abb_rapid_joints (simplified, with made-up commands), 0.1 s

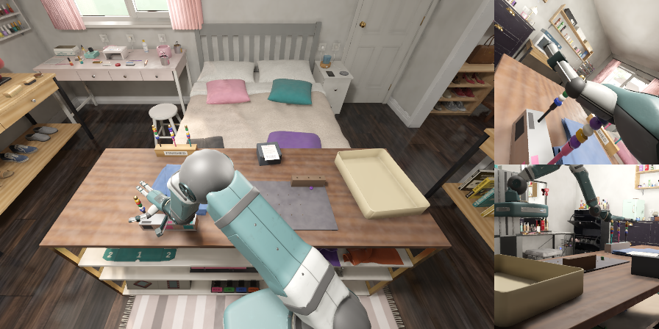R joints -42 53 104 -41 1, 528 454 947, 35 31 -88, 66 59 47, 90, tips 118 42 37, 27 142 98, 4 153 102. Torso joints 725. Base. Head -8 47. Camera -7 162 1680, 69 -10 -71, -14 -99 0
MoveAbsJ [-41.9,53.3,103.7,-41.1,0.7], v10, fine, tool0;
g_MoveTo 90.4;
Set_thumb [118.1,42.3,37.1];
Set_index [26.5,142.5,98.3];
Set_middle [4.3,153.0,102.1];
Set_torso [724.9];
Set_base [0.0,0.0,0.0];
Set_head [-8.0,46.5];

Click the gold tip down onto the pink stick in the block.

MoveAbsJ [-42.0,53.0,104.1,-41.5,0.8], v20, fine, tool0;
g_MoveTo 90.1;
Set_thumb [118.0,42.4,37.5];
Set_middle [4.4,153.0,102.1];
